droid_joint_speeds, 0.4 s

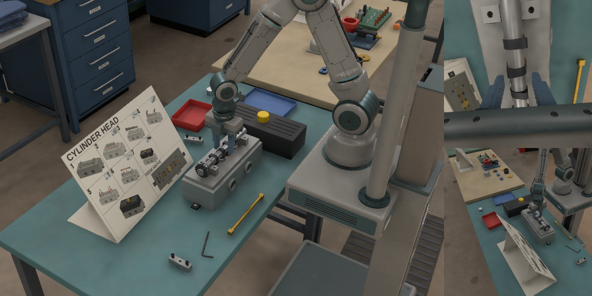R joints -3 23 30 127 -20 34 -42, 409 195 130, 0 0 -100, -100 0 0, 41. Torso joints 554. Camera -289 1296 1144, 43 -66 -61, -84 -54 0

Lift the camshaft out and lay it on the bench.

[-0.02, 0.03, -0.02, 0.01, -0.03, -0.03, 0.03, 0.62, 0.000]
